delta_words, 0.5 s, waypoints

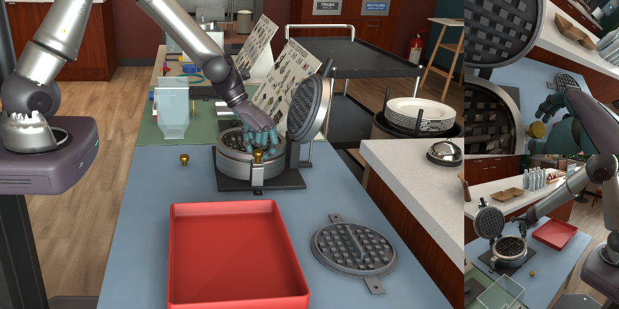R 79 469 992, 0 100 1, 89 0 -46, 33, tips 15 23 124, 24 71 125, 6 71 125, -10 40 66, -21 39 60. Base. Camera 581, 1 44 90, 100 -2 0

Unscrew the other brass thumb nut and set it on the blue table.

R left 1 down 1 away 1 tipnear 1 cw 65 tipleft 1 close 6t500504500i500495500m500495500r500500500l500500500 B501500500
